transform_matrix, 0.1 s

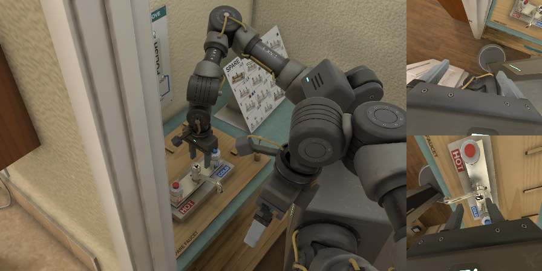R 420 -203 173, 0 0 -100, 87 -49 0, 51. L 196 244 554, 21 2 -98, -36 -93 -10, 110. Base. Camera 217 658 1129, 16 -70 -69, -98 -21 0
right matrix: 0.491 0.871 0.002 0.420 0.871 -0.491 -0.001 -0.203 0.000 0.002 -1.000 0.173; gripper: 0.051
left matrix: 0.910 -0.359 0.208 0.196 -0.371 -0.929 0.021 0.244 0.186 -0.096 -0.978 0.554; gripper: 0.110
base: 0.000 0.000 0.000

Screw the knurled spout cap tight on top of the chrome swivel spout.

right matrix: 0.176 0.984 0.002 0.409 0.984 -0.176 -0.001 -0.196 0.000 0.002 -1.000 0.173; gripper: 0.055
left matrix: 0.910 -0.358 0.209 0.196 -0.370 -0.929 0.021 0.244 0.186 -0.096 -0.978 0.554
